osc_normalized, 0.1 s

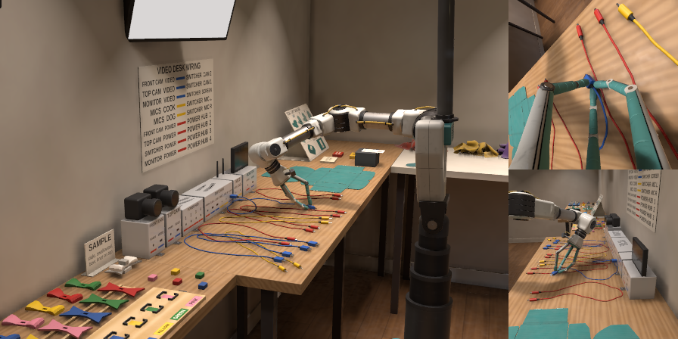R 510 -160 18, -54 -35 -77, 64 42 -64, 8, tips 0 -16 200, 6 4 200, -7 4 200. Base. Camera -155 2176 717, 35 -91 -22, -93 -36 0

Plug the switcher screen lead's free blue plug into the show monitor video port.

[0.000, 0.000, 0.000, 0.000, 0.000, 0.000, 1.00, 0.000, 0.000, 0.000, -0.010, -0.011, -0.005, 0.005, -0.006, -0.002, 0.000, 0.000, 0.000]
